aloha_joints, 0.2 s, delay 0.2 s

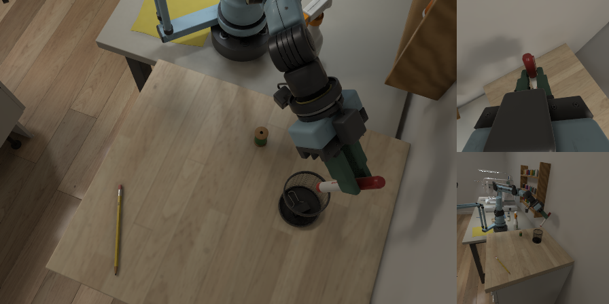R joints 16 7 88 30 51 -53, 516 -58 231, 71 21 -67, 39 -91 13, 19. Camera 624 -294 809, -35 14 -93, 40 92 -1
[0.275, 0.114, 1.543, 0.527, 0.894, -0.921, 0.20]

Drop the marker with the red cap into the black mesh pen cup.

[0.322, 0.202, 1.623, 0.622, 0.918, -0.870, 0.00]
